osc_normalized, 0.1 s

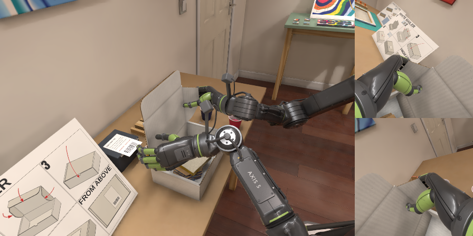R 659 -112 175, 94 8 -33, 8 -100 0, 50, tips 15 14 124, 22 79 125, 4 79 125, -12 80 122, -28 83 109. L 705 137 176, 83 -44 -33, -47 -88 1, 51, tips 15 -14 124, 21 -80 126, 4 -80 126, -12 -80 122, -27 -82 109. Base. Camera 473 565 614, 26 -76 -60, -96 -29 -5

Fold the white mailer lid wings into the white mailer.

[-0.027, 0.025, -0.002, -0.001, -0.002, -0.006, -0.01, 0.000, 0.000, 0.000, 0.000, 0.000, 0.000, 0.000, 0.000, 0.000, 0.000, 0.000, 0.000, 0.000, 0.000, 0.000, -0.035, -0.013, 0.002, 0.000, -0.001, 0.004, -0.02, 0.000, 0.000, 0.000, 0.000, 0.007, 0.001, 0.000, 0.000, 0.000, 0.000, 0.000, 0.000, 0.000, 0.000, 0.000, 0.000, 0.000, 0.000]
